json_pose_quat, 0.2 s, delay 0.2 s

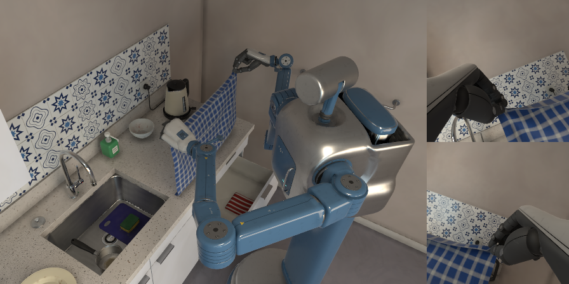R 126 -781 1355, 70 -17 -69, 53 -53 67, 0, tips 22 60 176, 34 70 177, 8 69 177, -15 61 80, -31 59 72. L 566 -339 1353, 23 -71 -67, -50 50 -70, 0, tips 21 -59 176, 34 -68 177, 9 -69 178, -14 -61 79, -31 -59 72. Camera 726 867 2432, -21 -70 -68, -97 25 5
{"right": {"position": [0.126, -0.781, 1.355], "rotation": [0.255, 0.820, 0.415, 0.300], "gripper": 0.000, "thumb": [0.022, 0.060, 0.176], "index": [0.034, 0.070, 0.177], "middle": [0.008, 0.069, 0.177], "ring": [-0.015, 0.061, 0.080], "little": [-0.031, 0.059, 0.072]}, "left": {"position": [0.566, -0.339, 1.353], "rotation": [0.005, 0.288, -0.866, 0.408], "gripper": 0.000, "thumb": [0.021, -0.059, 0.176], "index": [0.034, -0.068, 0.177], "middle": [0.009, -0.069, 0.178], "ring": [-0.014, -0.061, 0.079], "little": [-0.031, -0.059, 0.072]}}

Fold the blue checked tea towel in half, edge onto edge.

{"right": {"position": [0.160, -0.816, 1.312], "rotation": [0.255, 0.821, 0.415, 0.299], "thumb": [0.029, 0.111, 0.147], "index": [0.026, 0.047, 0.165], "middle": [0.005, 0.044, 0.161], "ring": [-0.015, 0.061, 0.079]}, "left": {"position": [0.600, -0.374, 1.311], "rotation": [0.006, 0.288, -0.867, 0.407], "thumb": [0.029, -0.110, 0.148], "index": [0.025, -0.043, 0.166], "middle": [0.005, -0.044, 0.162], "ring": [-0.014, -0.062, 0.079], "little": [-0.030, -0.059, 0.072]}}
